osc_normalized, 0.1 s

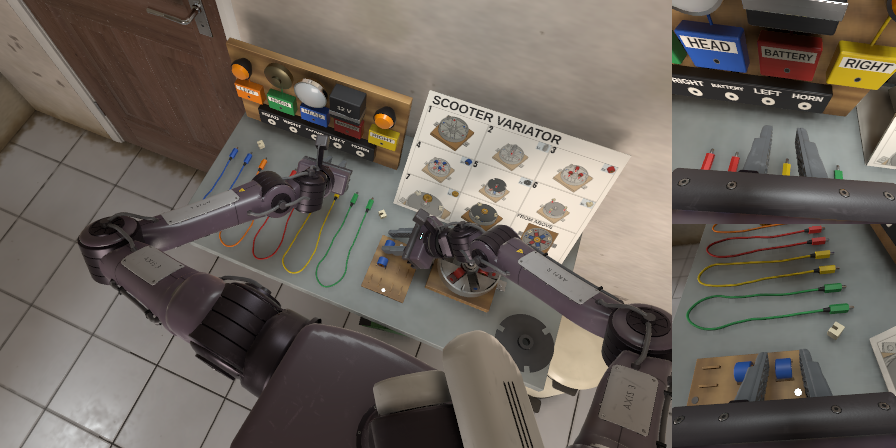R 457 164 38, -8 73 -68, 99 11 0, 33. L 536 359 116, 74 13 -66, 17 -99 0, 25. Base. Camera 28 48 1093, 35 22 -91, 50 -86 -1

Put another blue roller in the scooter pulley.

[-0.002, 0.000, -0.009, 0.000, 0.000, 0.000, 0.40, 0.000, 0.000, 0.000, 0.000, 0.000, 0.000, 0.55, 0.000, 0.000, 0.000]
